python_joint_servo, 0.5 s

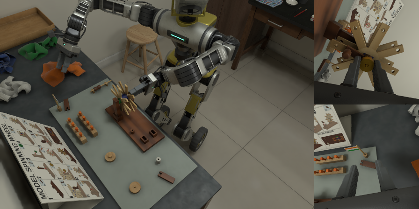R joints 114 71 -102 108 -105 66 50, 532 -340 204, 65 0 -76, -12 -99 -10, 34. L joints 102 -4 -132 126 1 -111 -118, 419 -34 134, 97 -24 1, 6 30 95, 24. Torso joints 306. Base. Camera 944 473 938, -52 -36 -77, -59 81 2
right.servo_j([1.986, 1.232, -1.782, 1.887, -1.832, 1.152, 0.877])
right.gripper.move(0.034)
left.servo_j([1.774, -0.063, -2.305, 2.192, 0.018, -1.933, -2.056])
left.gripper.move(0.024)
torso.move(0.306)
base.move(0.000, 0.000, 0.000)

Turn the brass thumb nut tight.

right.servo_j([1.986, 1.228, -1.781, 1.882, -1.825, 1.158, 0.872])
right.gripper.move(0.027)
left.servo_j([1.770, -0.067, -2.300, 2.187, 0.025, -1.940, -2.061])
left.gripper.move(0.039)
